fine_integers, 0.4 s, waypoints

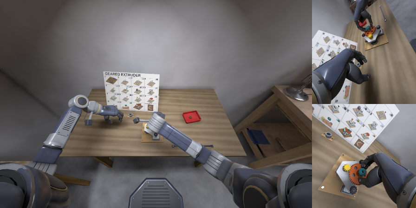R 469 3 102, 0 -1 -100, 100 -9 0, 34, tips 15 22 124, 24 72 125, 6 72 126, -10 42 58, -22 41 53. L 477 259 127, 0 0 -100, -35 94 0, 39, tips 15 -20 124, 24 -74 125, 6 -73 125, -10 -40 66, -22 -39 60. Base. Head 0 50. Camera 110 1 733, 64 0 -77, 0 -100 0
46926,329,10176,23132,21224,-81,3444,1468,2242,12442,2400,7167,12536,641,7206,12553,-996,4156,5836,-2164,4075,5306,47665,25915,12745,-5603,30868,25,3861,1537,-1987,12435,2422,-7376,12550,645,-7320,12481,-997,-4050,6589,-2162,-3907,5955,0,0,0,-2,8727

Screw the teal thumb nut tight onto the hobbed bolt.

47064,449,10239,11985,29047,-53,3521,1474,2143,12443,2398,7202,12534,637,7177,12553,-997,4097,6337,-2159,3992,5740,47682,25916,12749,-5603,30871,33,3878,1549,-1988,12360,2425,-7371,12552,643,-7338,12486,-998,-4048,6597,-2075,-3909,5892,4,0,0,1,8726
